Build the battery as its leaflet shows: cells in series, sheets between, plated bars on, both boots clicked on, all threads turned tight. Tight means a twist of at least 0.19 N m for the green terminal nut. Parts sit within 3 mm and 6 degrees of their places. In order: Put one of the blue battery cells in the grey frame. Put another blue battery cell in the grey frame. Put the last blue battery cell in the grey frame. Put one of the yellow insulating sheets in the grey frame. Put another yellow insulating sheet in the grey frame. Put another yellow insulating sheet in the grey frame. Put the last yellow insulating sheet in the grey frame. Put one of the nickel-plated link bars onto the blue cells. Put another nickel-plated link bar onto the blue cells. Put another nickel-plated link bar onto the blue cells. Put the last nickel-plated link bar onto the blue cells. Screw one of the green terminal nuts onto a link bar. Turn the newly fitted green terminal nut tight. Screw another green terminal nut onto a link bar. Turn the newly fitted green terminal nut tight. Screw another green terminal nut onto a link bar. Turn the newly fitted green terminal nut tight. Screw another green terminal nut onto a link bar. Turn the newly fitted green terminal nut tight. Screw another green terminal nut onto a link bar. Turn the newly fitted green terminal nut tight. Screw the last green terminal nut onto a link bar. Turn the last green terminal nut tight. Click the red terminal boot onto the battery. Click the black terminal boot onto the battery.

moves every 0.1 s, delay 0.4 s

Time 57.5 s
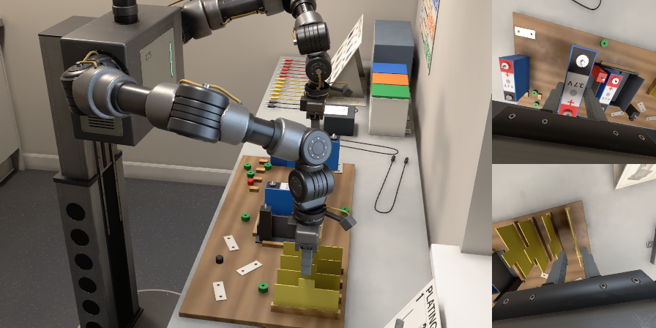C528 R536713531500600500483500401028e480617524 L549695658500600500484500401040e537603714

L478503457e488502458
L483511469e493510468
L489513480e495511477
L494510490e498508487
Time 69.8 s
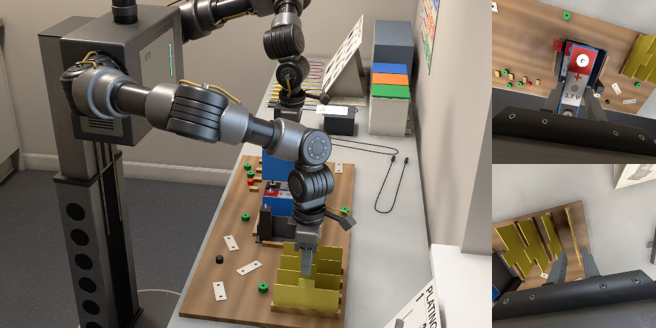C528 R535713531500600500483500401028e480617524 L530689624500600500483500401040e529598682

Le499500498
L499497501
hold
hold
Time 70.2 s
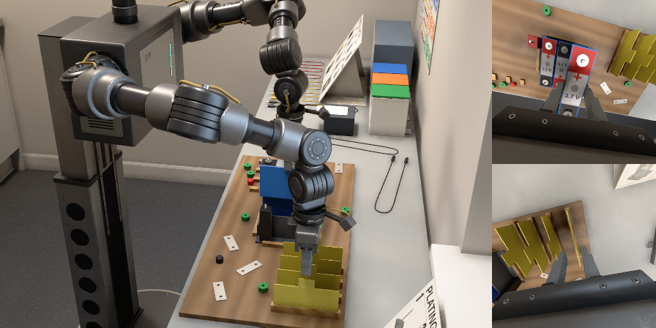C528 R536713531500600500483500401028e480617524 L529693611500600500483500402040e525602670

hold
hold
hold
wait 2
L499498501
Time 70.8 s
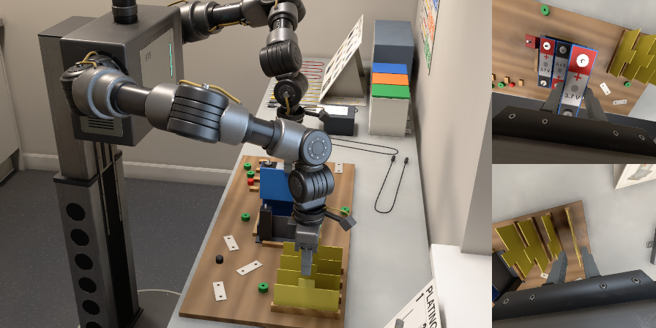C528 R536713531500600500483500401028e480617524 L529694611500600500483500401040e525602669

L500501501
L500506501
L500509501
L499509500
L499505500
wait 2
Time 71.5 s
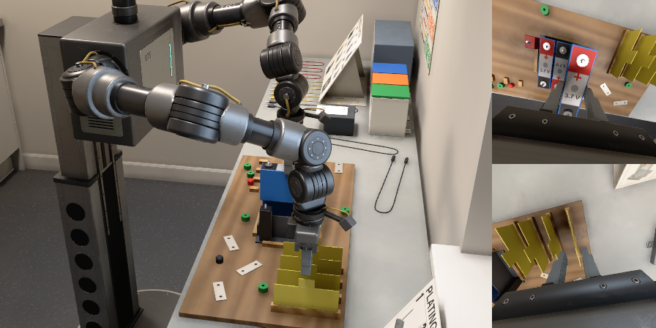C528 R536713531500600500483500401028e480617524 L529695611500600500483500401040e525604669

hold
L499501501
L499508500
L499518500
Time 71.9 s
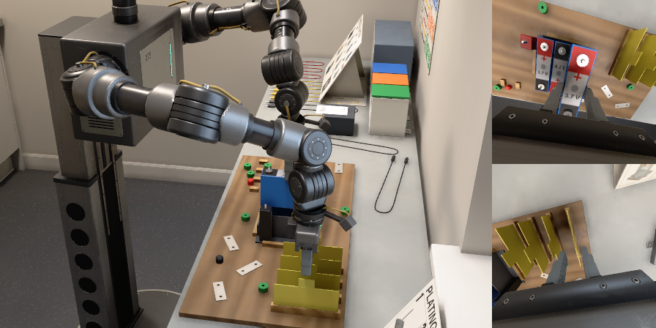C528 R536713531500600500483500401028e480617524 L529699611500600500483500401040e526606669

L499526500e501518494
L499531501e502522495
L499529501e501521495
L500524501e500518495
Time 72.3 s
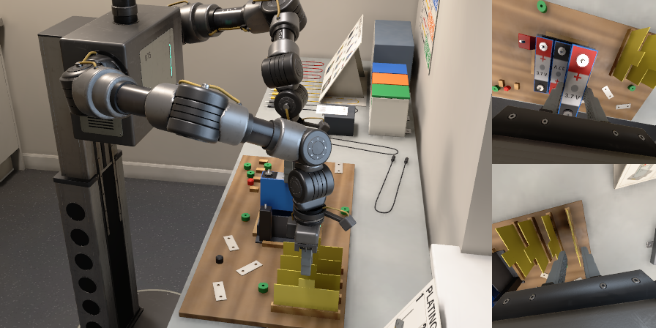C528 R536713531500600500483500401028e480617524 L529702611500600500483500401040e526608668

L499517501e500512497
L499509500e500508498
L499504500e500504499
Le500501500
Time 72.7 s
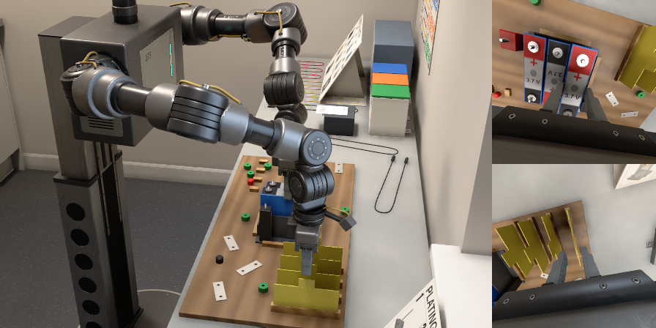C528 R536713531500600500483500401028e480617524 L529715611500600500483500401040e527616667

hold
hold
hold
hold
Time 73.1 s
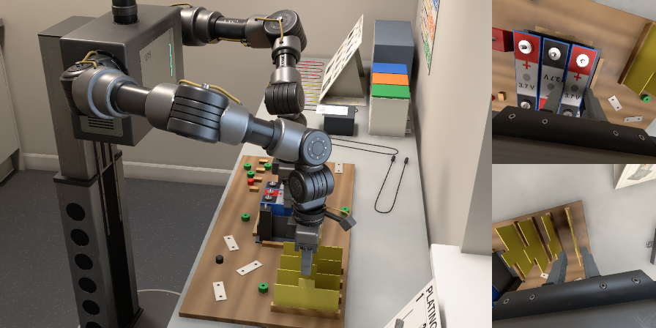C528 R536713531500600500483500401028e480617524 L529720611500600500483500401040e527621666

L499499501500500499512
hold
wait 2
L500501501
hold
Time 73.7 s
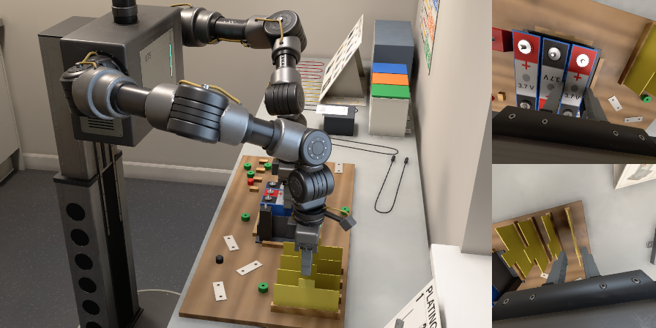C528 R536713531500600500483500401028e480617524 L529720611501600499483499401040e527621666

hold
hold
R500505501 L500496501500501500500
R501512501 L502491504500503501487
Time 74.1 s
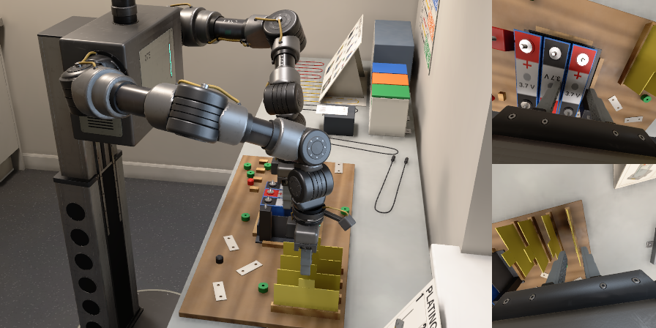C528 R535713531500600500483500401028e480617524 L529720611501600499483500401052e527621666

R501520501 L506485512500508501500e504482511
R501523500 L511482522500514500500e508478520
R500520500 L519480536500521500500e513474534
R500513501 L524481548500526500500e515475543
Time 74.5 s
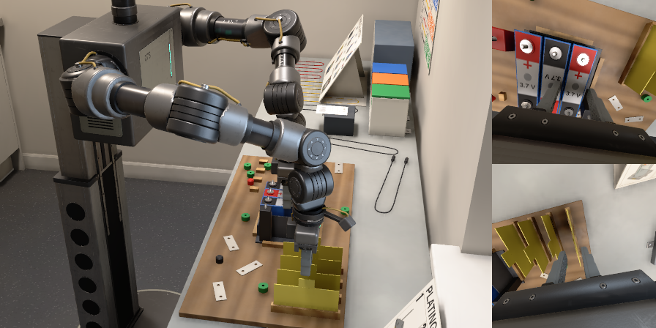C528 R535714531500600500483500401028e480617524 L529719611501600499482500402052e527621666

R500505501 L530487558500528501500e516477551
L531493562500528501500
L532498564500527500500
L532501565500526500500e511497556
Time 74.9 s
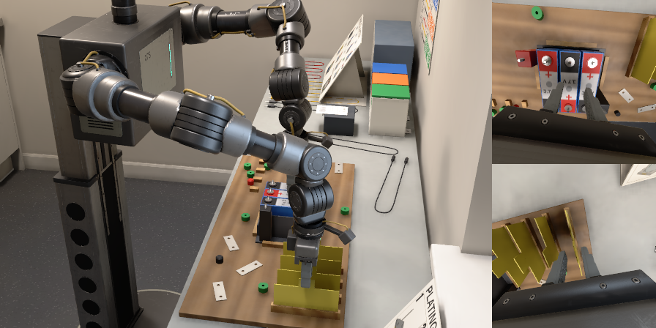C528 R536722531500600500483500401028e482622525 L534713621501600499462500408039e530614673

L532504564501526500500e511509560
L533506564501526500500e509516559
L533510564500526500500e505517557
L532513564500526500500e501514551
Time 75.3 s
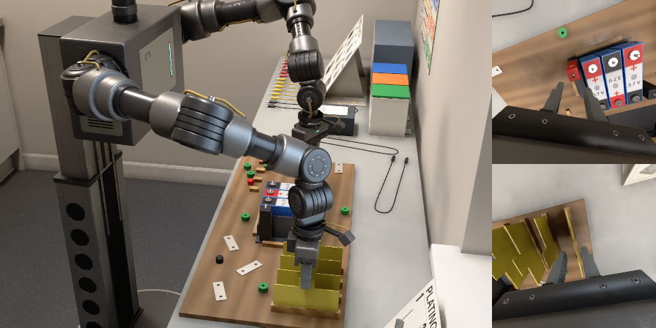C528 R536723531500600500483500401028e482623525 L546710645500600499431499428039e535606694

L531516563500526500500e499517547
L531519561501527500500e498521543
L529526558501527500500e498526535
L526532552500526500500e498529527
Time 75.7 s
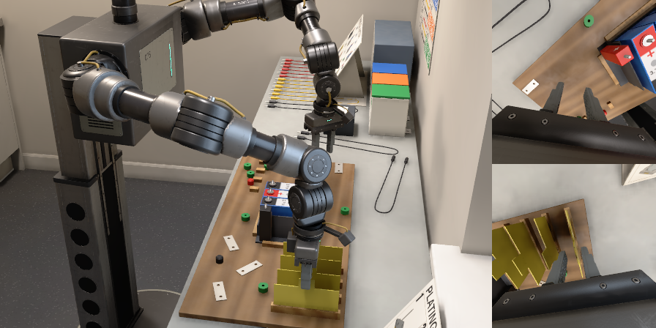C528 R536723531500600500483500401028e482623525 L558713670500600499410499456039e538610717

L521534543500523500500e498529519
L516532532500520499500e498527512
Re500502500 L509525519501514499500e499522506
L505516509500508499500e500514503
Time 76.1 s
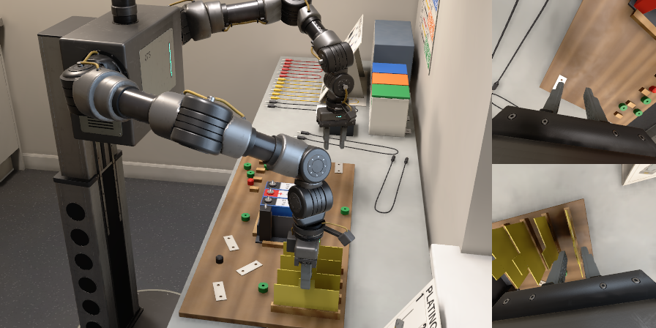C528 R536723531500600500483500401028e482623525 L570721693499600500401499489039e538618733

L502508503e500509502
L501503501
hold
hold
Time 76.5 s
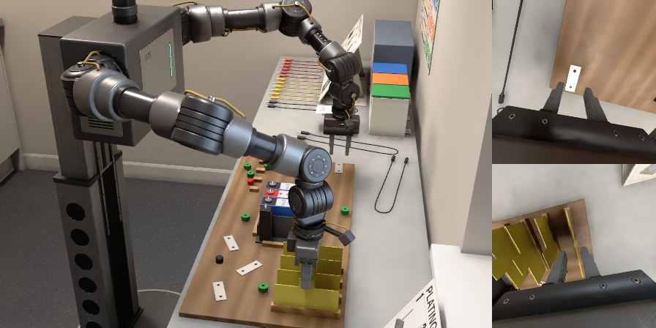C528 R536723531500600500483500401028e482623525 L575733705499600500401499513039e537629739

hold
hold
L500500499
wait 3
R500500500500499500472
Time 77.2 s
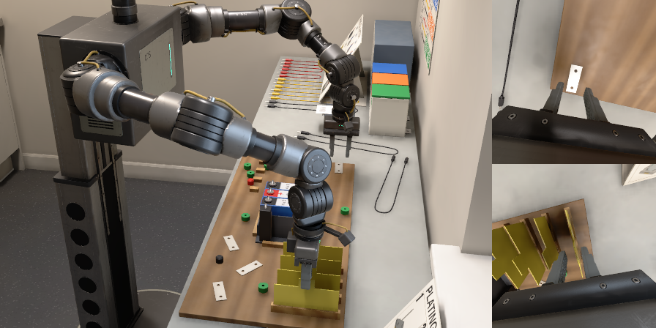C528 R536723531500600500483500401028e482623525 L575734705500600500401500514039e537631739

hold
hold
hold
hold
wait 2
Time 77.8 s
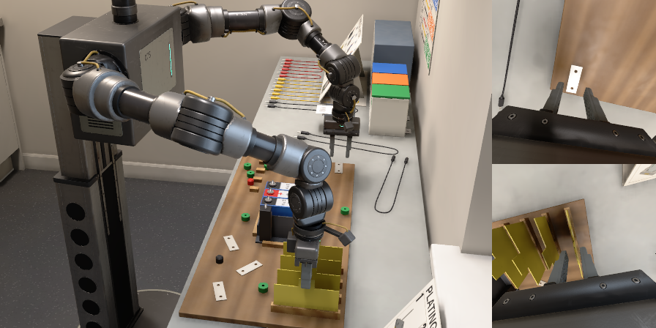C528 R536723531500600500484500401017e482623525 L575734705500600500401500514039e537631739

hold
R500494500
R500485500
R500471501
R499459504
R500448511
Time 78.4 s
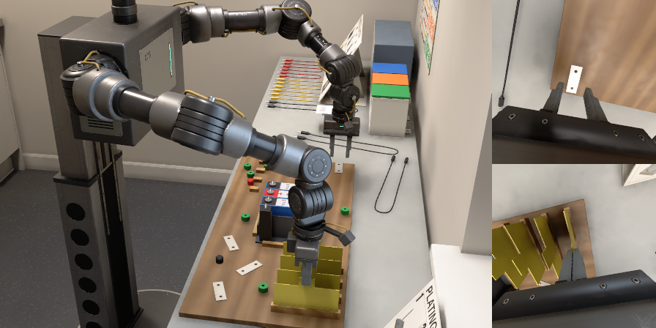C528 R536723531500600500483500401000e482623525 L575734705500600500401500514039e537631739

R500443520
R500445534
R500451547
R500462560
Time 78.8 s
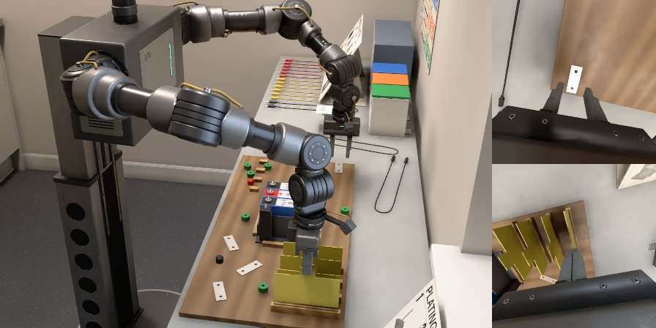C528 R536713531500600500484500401000e480617524 L576734705500600500401500514039e537631739

R500472568e514476528
R500482576e518477536
R500487577e521482540
R499493579e523492541
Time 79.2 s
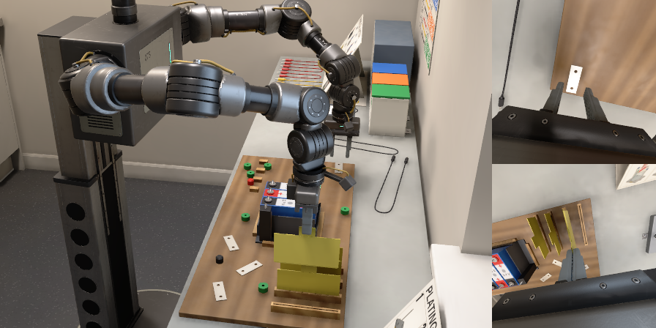C528 R536693543501600500484500401000e479605527 L575734705500600500401500514039e537631739

R500495579501501500500e524496544
R499500578
R500502579
R500506578
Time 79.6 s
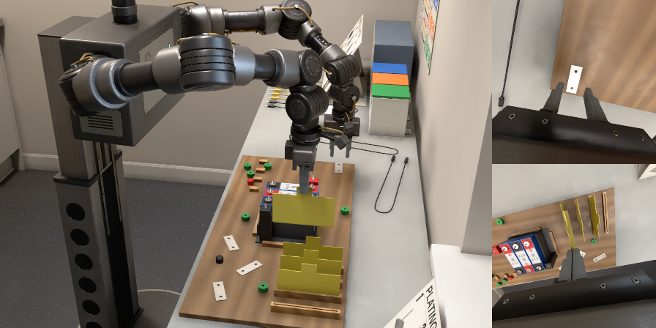C528 R535684570500600499484499401000e485596539 L575734705500600500401500514039e537631739

R500508576
R499514570
R499518562
R500519547
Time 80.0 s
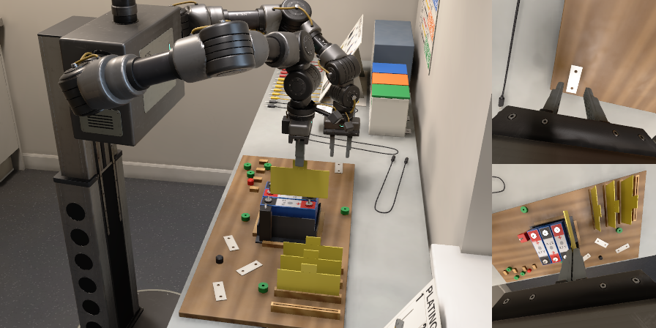C528 R535684601500600500483500402000e494596558 L575734705500600500401500514039e537631739

R500517534
R500513519
R499509509
hold
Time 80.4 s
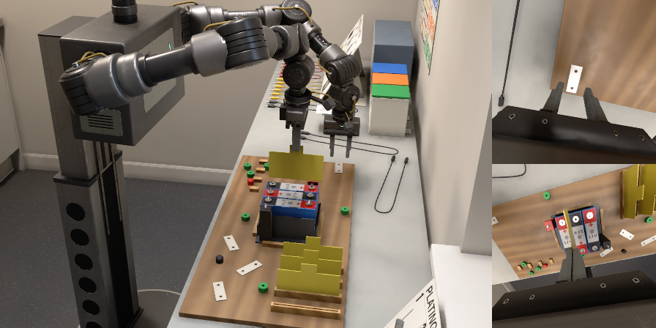C528 R534689628500600500483500402000e501601580 L575734705500600500401500514039e537631739

hold
R500500500
hold
hold
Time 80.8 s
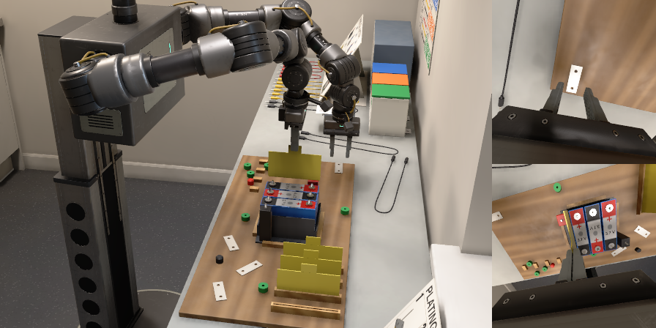C528 R534694638500600500483500402000e503605588 L576734705500600500401500514039e537631739

hold
R499501500
R499502500
R499505500
R499507500500499500500
R499508500
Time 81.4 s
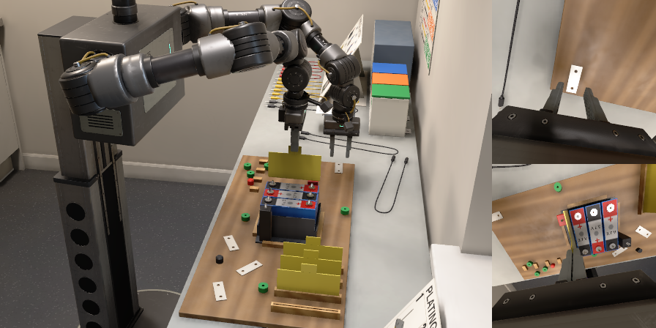C528 R534694638500600500483500402000e503606588 L575734705500600500401500514039e537631739

R499507500e500500503
R499505500e500500503
R500503499
hold
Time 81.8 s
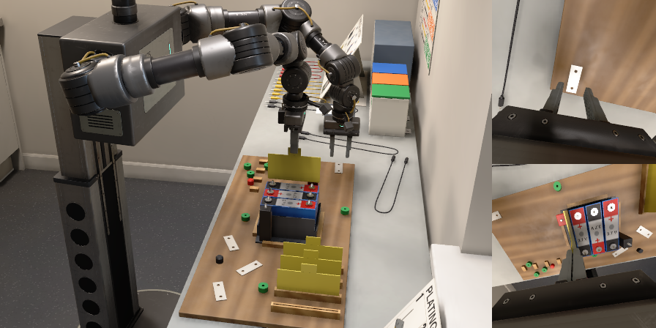C528 R534696638500600500483500401000e503607588 L575734705500600500401500514039e537631739

hold
R500500500
hold
hold
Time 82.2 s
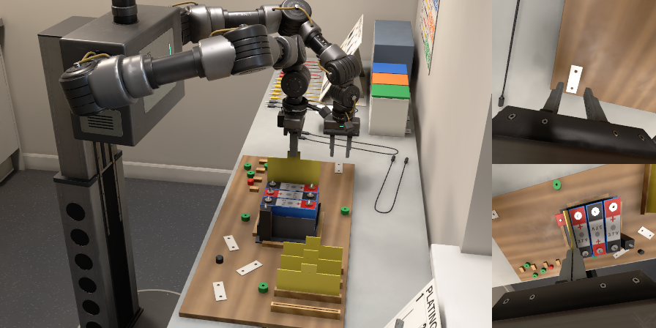C528 R534699638500600500484500401000e503607589 L575734705500600500401500514039e537631739

R499504500
R499509500500500501500
R499519500
R500526500
R499532499499500500500
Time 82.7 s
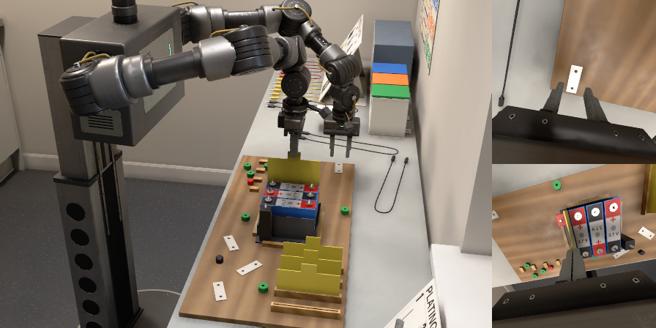C528 R534699638500600500484500401000e503608589 L575734705500600500401500514039e537631739

R500532499
R500529500
R499524500
R499515500
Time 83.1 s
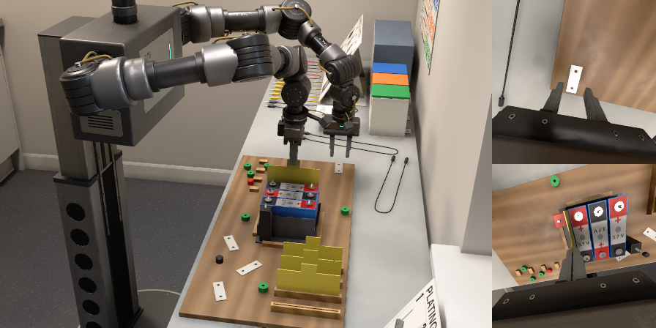C528 R534707638499600500484500401000e504612590 L575734705500600500401500514039e537631739

R499508500
hold
hold
hold
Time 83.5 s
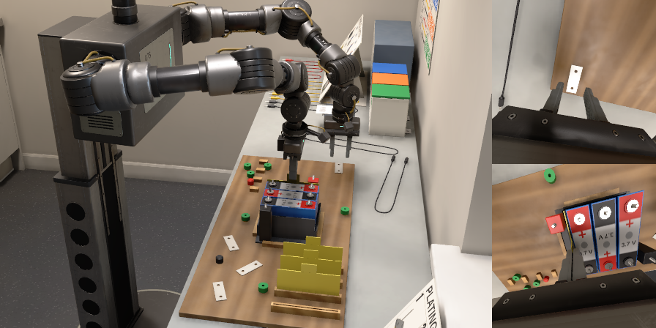C528 R534717638499600499484499401000e505620591 L576734705500600500401500514039e537631739

R500500500500500501514
hold
hold
hold
hold
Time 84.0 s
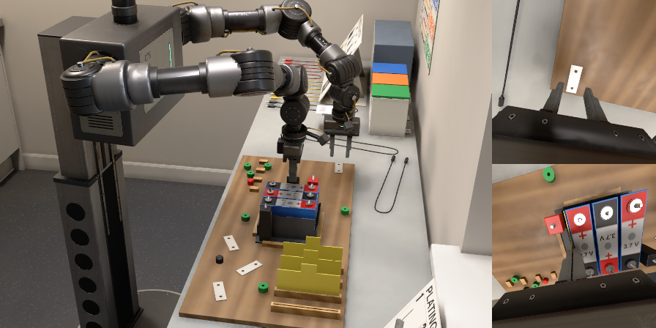C528 R534718638500600499484499401000e505622591 L575734705500600500401500514039e537631739

hold
R499496499
R499490497501500500514
R500480490
R501473480
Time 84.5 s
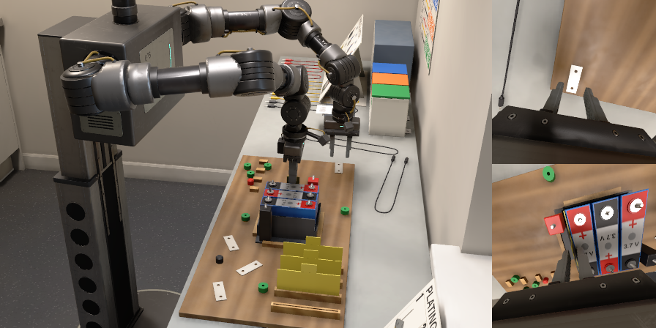C528 R534718638499600499484499401015e505622592 L575734705500600500401500514039e537631739

R502469466500500499500
R501470452
R502477439
R502485432e486482447
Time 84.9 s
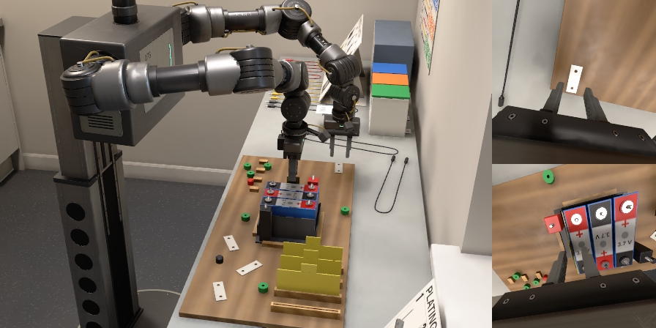C528 R534714636499600500484500401029e505619589 L576734705500600500401500514039e537631739

R503493427
R503498427
R502503427
R502505427
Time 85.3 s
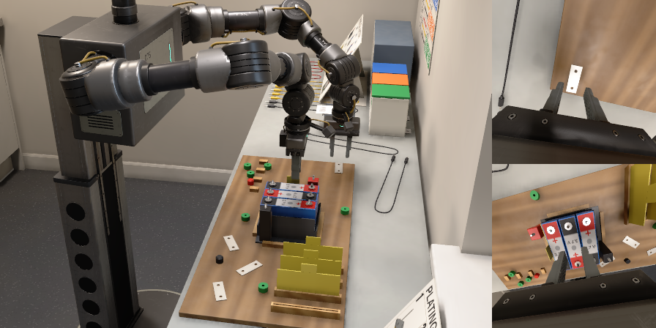C528 R535703617500600500484500401029e502610573 L575734705500600500401500514039e537631739

R503508426
R503510427
R502513430e481505468
R502515434e484509473
